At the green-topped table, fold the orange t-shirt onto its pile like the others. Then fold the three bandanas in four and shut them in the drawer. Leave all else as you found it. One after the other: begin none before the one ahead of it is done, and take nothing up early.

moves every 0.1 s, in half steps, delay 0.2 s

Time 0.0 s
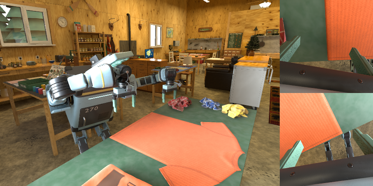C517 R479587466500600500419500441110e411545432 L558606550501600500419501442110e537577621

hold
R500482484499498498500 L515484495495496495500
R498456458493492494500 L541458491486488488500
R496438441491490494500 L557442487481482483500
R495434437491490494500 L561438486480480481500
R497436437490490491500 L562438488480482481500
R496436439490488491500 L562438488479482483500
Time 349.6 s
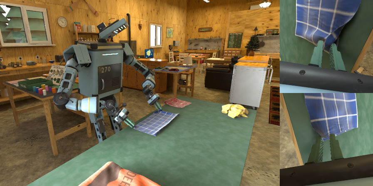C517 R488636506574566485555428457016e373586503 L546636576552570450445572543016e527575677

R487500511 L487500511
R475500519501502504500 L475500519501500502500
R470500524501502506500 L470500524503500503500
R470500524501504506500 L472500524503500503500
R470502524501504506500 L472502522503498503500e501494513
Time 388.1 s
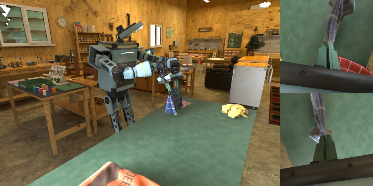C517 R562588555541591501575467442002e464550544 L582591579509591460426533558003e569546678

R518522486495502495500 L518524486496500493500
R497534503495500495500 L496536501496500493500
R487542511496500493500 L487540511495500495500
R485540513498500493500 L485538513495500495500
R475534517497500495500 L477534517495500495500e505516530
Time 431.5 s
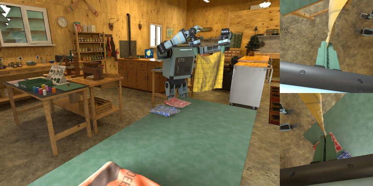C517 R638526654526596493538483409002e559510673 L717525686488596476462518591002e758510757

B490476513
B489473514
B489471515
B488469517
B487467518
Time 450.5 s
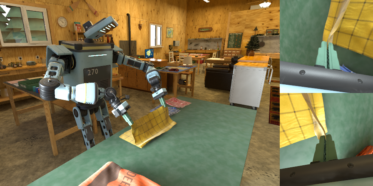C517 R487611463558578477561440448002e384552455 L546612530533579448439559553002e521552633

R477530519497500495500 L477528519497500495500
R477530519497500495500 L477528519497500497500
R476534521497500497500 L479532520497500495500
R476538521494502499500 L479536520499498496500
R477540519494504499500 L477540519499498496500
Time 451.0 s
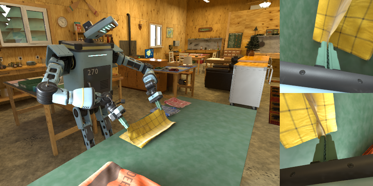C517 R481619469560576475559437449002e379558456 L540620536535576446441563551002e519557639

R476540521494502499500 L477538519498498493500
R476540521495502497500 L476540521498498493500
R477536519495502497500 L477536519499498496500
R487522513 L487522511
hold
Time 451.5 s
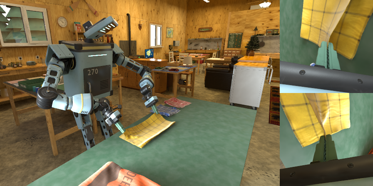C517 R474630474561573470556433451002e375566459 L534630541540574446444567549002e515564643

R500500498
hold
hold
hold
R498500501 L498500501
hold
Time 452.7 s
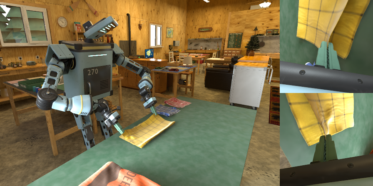C517 R473632476561573469556433452002e374568460 L532632542540574446444567549002e514566644

R477516517493502494500 L481516518496498491500
R482514516493502494500 L484514517496498491500
R487516511497502497500 L487514511497498495500
R494512507 L495510505
R497508503 L498506501
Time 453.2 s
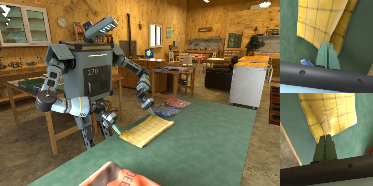C517 R469635479563569465553429454002e371572462 L529635546545570444447571546002e511570648

hold
hold
L500500500
R500498500500500500514 L500500500500500500514
R498496500e501494494 L500496500
R498492500499500498500e501492494 L498492501
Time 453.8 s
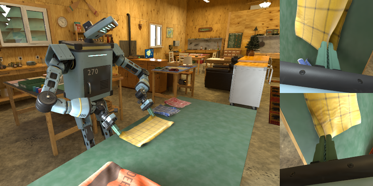C517 R468637480563569465553429454002e371573463 L528637547546569444447572546002e510571648

R498494501e499496498 L498494501
Re498500500 L500496502
R498500501 L498500501
R495500503 L495500503
R482498516501500502500 L482498514501500502500
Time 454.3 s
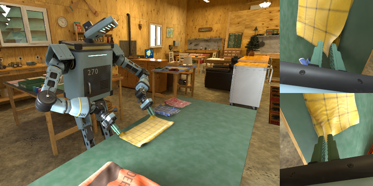C517 R467635480564568464552428455014e371572462 L527635547546569444447572545016e510571649

R464500530502502507500 L466502529503500503500e498492518
R456500537502502507500 L458502537505498503500
R459500535504502507500 L461498534507498506500
R474490521509502514500 L474490521514498512500
R495476505513504522500 L494474507519498517500
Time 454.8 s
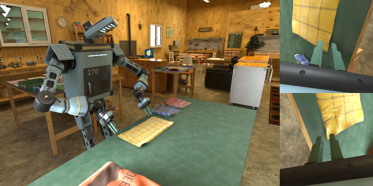C517 R461635486561571465554430453016e368573463 L521635552545571446446570547016e510570653

R502468499514504526500 L502468499522498520500
R502468500514502526506 L500468498522496520506
R505468497513496524500 L499466494518490519500
R508468492509492521512 L500468492512482517507
R509468488507492520500 L500468490510480517500
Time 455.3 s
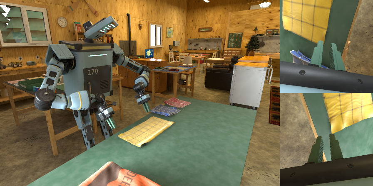C517 R458629488545585472564448444016e372568460 L518629555535585460435552555021e514563650

R509468488506490520518 L501468488510480517505
R511468488506490520500 L501468488510478517500
R509470490507490520505 L500468490508478516506
R509468490507490520500 L500468490508478516500
R509466488506490520506 L500468490510480517506
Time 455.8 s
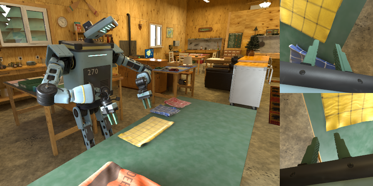C517 R460620485528594483579467448038e380558456 L518620552525594477417533545039e518560639

R509468488506490520500 L499468487510480517500
R509470490506492520500 L500468490509480514500
R505480495505496512500 L499480494506488510500
hold
hold
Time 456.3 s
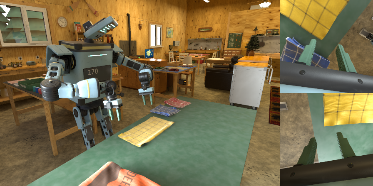C517 R463611483512599491587485453045e387553456 L518611549514598489406517530045e519557631

hold
B501500500
B509501499
B522502498
B537504496
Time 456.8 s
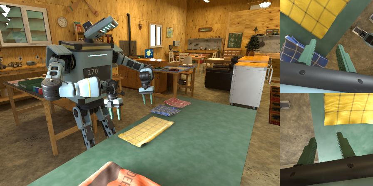C517 R463610483511599492587486453045e388553455 L518611549514598489406516530045e520558630

B549505495
R507504496 B555506494
B554506494
B549505495
B538503496
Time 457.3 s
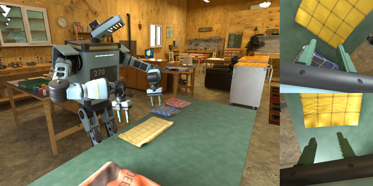C517 R479611470511599491587486452045e403553445 L535611536513598489406516531045e538558619

B524502498
hold
hold
R495496505500498500503 L493496504498498500503 B500500500
R503494497500486502500 L483494502498486500500
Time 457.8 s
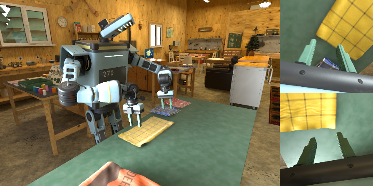C517 R494611459511599492586487451045e416553435 L551611524513599489407516533045e553558607

R513500489501474504500 L476500498498474501500
R511504490502468507500 L467504500495470503500
R505502495502468507505 L460502505495468503505
R505500495501468506500 L459502507495468503500
R508504494502468507503 L462504503495468503500
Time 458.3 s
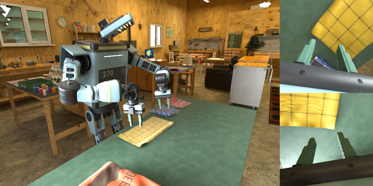C517 R494611459509599494593490466048e418552435 L545611525514598488403516517048e552560607

R510504494502468507500 L465504502497470503500
R508504494502468507500 L462504503497470505505
R506502493502468507500 L462504505495468503500
R509504498502468507500 L462504503495468503500
R521508515503470505500 L462508495495474503500
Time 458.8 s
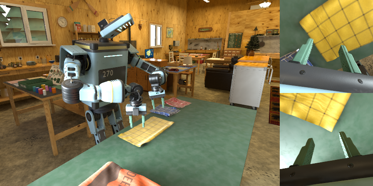C517 R496611457504600498600496495056e421550436 L534611526514598489402512487058e550565606

R533512535505472503503 L462512487494478501500
R539512544507472504500 L459514482494478501500
R538512546507472504500 L461512484494478501500
R539514544507472504500 L461512484494478501500
R539514544507470504500 L459514484492478500500
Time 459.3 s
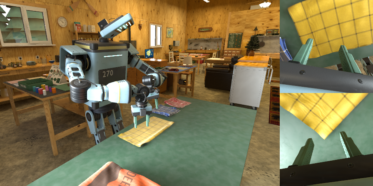C517 R504614464498600504596501527059e433552441 L522614524516598487409509460058e544573600

R538512546507470504500 L461514484492480500500
R538512546507472504500 L461514484494480501500e479520474
R539512544507472504500 L461512482494478501500
R539514544507472504500e551498543 L461512482494478499500
R539512544507472504500 L461512484492478498500
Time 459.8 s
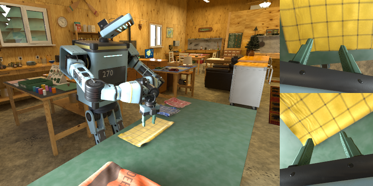C517 R514617475493599509587502550059e445554449 L512618520518597484418506443058e539579595

R539512544507472504500 L461514484492478500500
R539512544507472504500 L461514484494478501500
R535516541508474502500 L463516485494480501500
R518534527504484501500 L480534487
R499554514 L500554490
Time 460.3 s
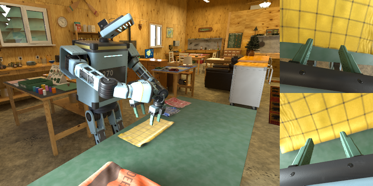C517 R526621489485598514568500573059e461554467 L500622515523596482433501425058e529587587

R490564508 L510562492500500500500
R492558506 L510558492
R495536505 L507536496
hold
hold
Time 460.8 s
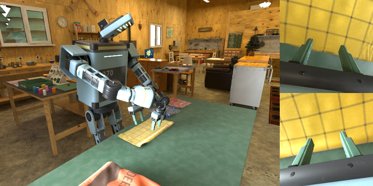C517 R526634492483598514565500576059e462560472 L500634513523595481436501423058e526590589

hold
hold
hold
R500502500
hold
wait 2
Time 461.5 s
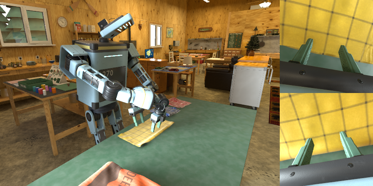C517 R525636492484598514565500576059e461561472 L501636513523595481436500423058e526590590

R500504500 L500506500e504496499
R500508498 L502510500
R499512496 L504510501
R499510496 L503510503
R500506500
R500502500
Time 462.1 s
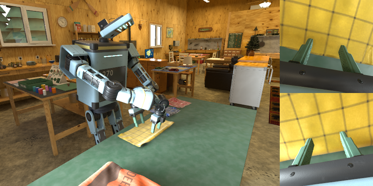C517 R525638492484598514565500576059e461562473 L501638513523595481436501423058e526590590

hold
hold
hold
R500502500 L500502500
R500504500 L500504500
R500506500 L500506500
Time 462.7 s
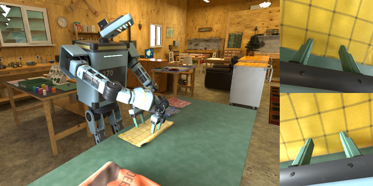C517 R525638492484598514565500576059e461562474 L501638513523595481436500423058e526590590

R500506500 L500506500
R500506500 L500506500
R500504500 L500506500
R500506500500498500497 L500506500
hold
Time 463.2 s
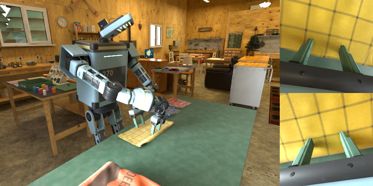C517 R525640491484598514565500576059e462563474 L501639513523595481436500423058e526590591

hold
R500506500502500500490 L500506500500500500490
R500504500 L500506500500500500490
hold
hold
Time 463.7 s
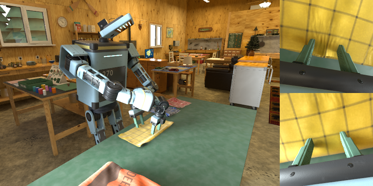C517 R525640492483598514564500577058e462562475 L501640513523595481436500424048e526590591

R500504500500500498493 L502504500500500500494
R500502500
R502502500500500500492 L502504500502500500492
R502504500
hold
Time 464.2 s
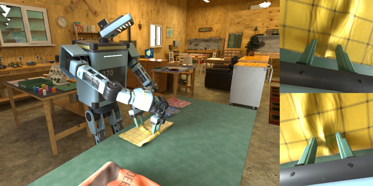C517 R525640491483598514564500577034e462563475 L501639513523595481436500424035e526590591

hold
R500504500500500500493 L502506500500498500492
hold
hold
hold
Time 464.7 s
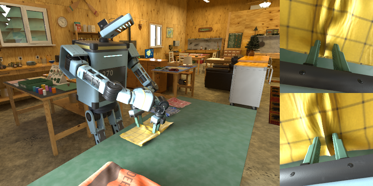C517 R525640492483598514564500577028e462563475 L501640513523595481436500423027e526590590

R500504500500500500492 L500506500500500500493
hold
hold
R500506500 L501504502
R500506500502500500493 L501504502502500500492
R500504500 L500506500
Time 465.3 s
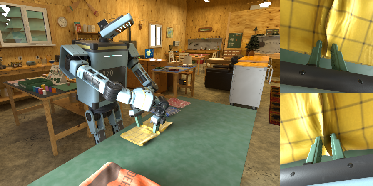C517 R525640492483598514564500577020e462563475 L501639513523595481436500423021e526590591

R498504500500500500494 L500506500500500500495
hold
R500506500500500500503
hold
R500504500500500500495 L502504500502500500495
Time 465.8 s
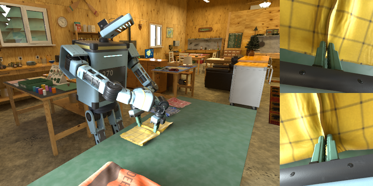C517 R525640492484598514564500577006e462563475 L501640513523595481436500423007e526590591

hold
L500506500
L500506500500500500500
hold
R498506500
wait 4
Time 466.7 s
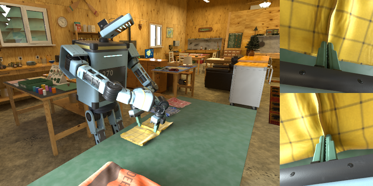C517 R525640492484598514564500577002e462563475 L501640513523595481436500423002e526590590

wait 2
R498502500 L502504500500500500510
L502502500500500500524
R500500500
L500504500500500500515
R500498500
R500496500 L500502502502500500512
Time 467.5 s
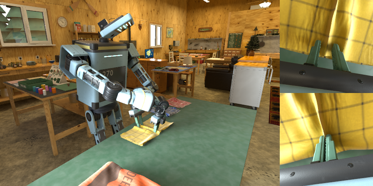C517 R525640492484598514564500577002e462563474 L501639513524595481436500423033e526590591

R500492500 L500496502
R500486500 L500490500500500500515
R498480500 L500486500
R498478500 L500486500500500500514
R500478500 L498492500
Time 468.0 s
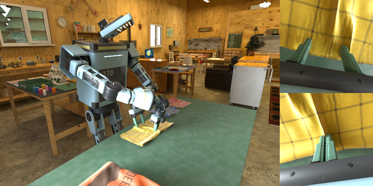C517 R525637492484598514564500577002e461562473 L502638513524595481436501423065e526590590

R500478500 L498496500
R500482500
R500484500
L500500500
hold
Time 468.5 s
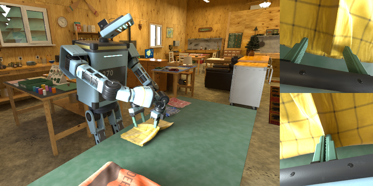C517 R525631492484598514564500577002e461560470 L501636513524595481436501423078e526590590

hold
R500500502
hold
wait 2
L494502507500500500492
L487502511500500500484
